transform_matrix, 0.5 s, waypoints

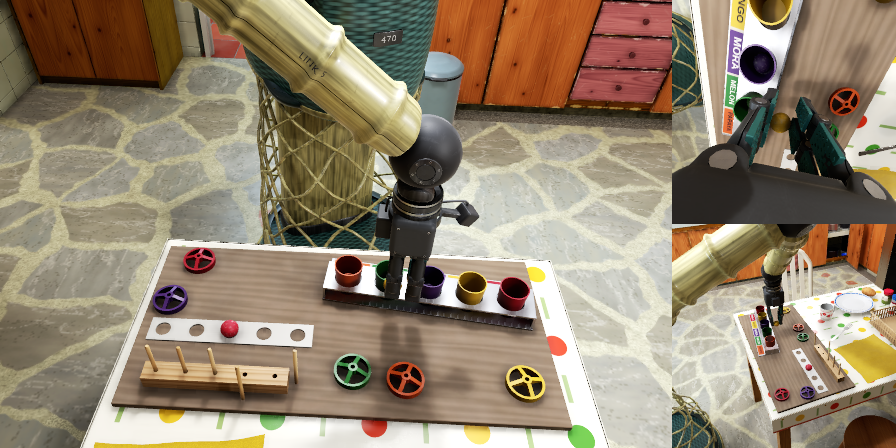R 645 -160 802, 0 0 -100, 87 -50 0, 26. Camera 1096 -445 1401, -68 26 -68, 35 94 2
matrix: 0.500 0.866 0.002 0.645 0.866 -0.500 -0.004 -0.160 -0.003 0.004 -1.000 0.802; gripper: 0.026

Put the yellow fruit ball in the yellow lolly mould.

matrix: 0.501 0.866 0.002 0.663 0.866 -0.501 -0.001 -0.046 0.000 0.002 -1.000 0.813
